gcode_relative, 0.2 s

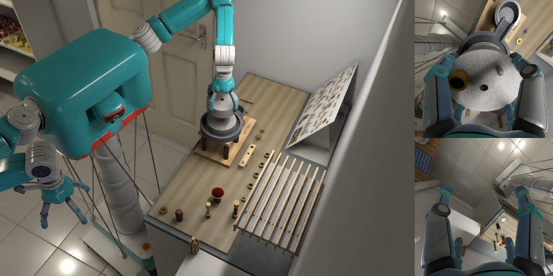R 329 -360 372, 0 0 -100, 0 100 0, 126, tips 0 -73 123, 72 0 123, 0 72 123, -72 0 123. L 377 314 297, 0 0 -100, 8 100 0, 111, tips 0 63 124, 62 0 124, 0 -62 124, -62 0 124. Base. Camera 952 -543 1279, -39 52 -76, 79 61 1

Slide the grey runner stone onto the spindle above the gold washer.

T2 G91 G1 X-0.3 Y0.4 Z-4.3 A0.0 B0.0 C0.0 S96.5
